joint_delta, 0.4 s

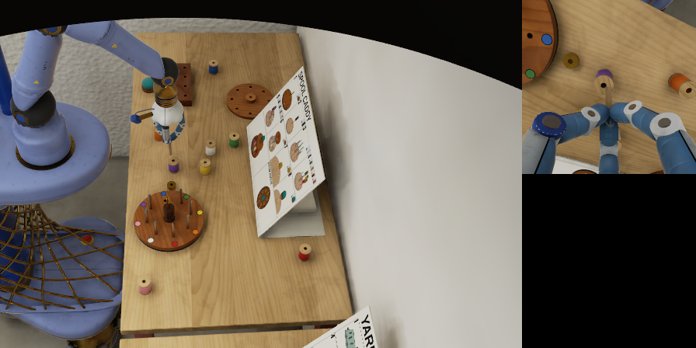R joints 27 14 34 128 -11 41 -69, 401 26 142, 1 1 -100, 11 99 1, 2, tips 0 -8 146, 8 5 147, -9 5 146. Torso joints 533. Base. Camera 482 -1202 1512, 10 62 -78, 100 -7 7

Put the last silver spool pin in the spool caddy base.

R617497444504510491358498t500510495i485492491m514493492 B500500500
